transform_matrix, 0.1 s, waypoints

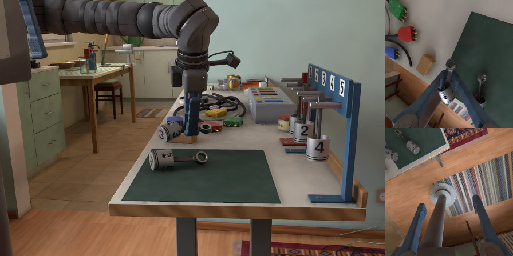R 400 -115 1125, 0 0 -100, 19 -98 0, 124. L 592 186 944, -21 28 -94, 60 -72 -35, 10. Camera 1047 -579 1165, -49 84 -24, 86 50 -2
right matrix: 0.983 0.185 -0.001 0.400 0.185 -0.983 0.002 -0.115 0.000 -0.002 -1.000 1.125; gripper: 0.124
left matrix: 0.771 0.601 -0.210 0.592 0.636 -0.719 0.279 0.186 0.017 -0.349 -0.937 0.944; gripper: 0.010

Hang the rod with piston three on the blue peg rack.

left matrix: 0.748 0.621 0.235 0.646 0.482 -0.751 0.450 0.178 0.456 -0.223 -0.862 0.990; gripper: 0.000
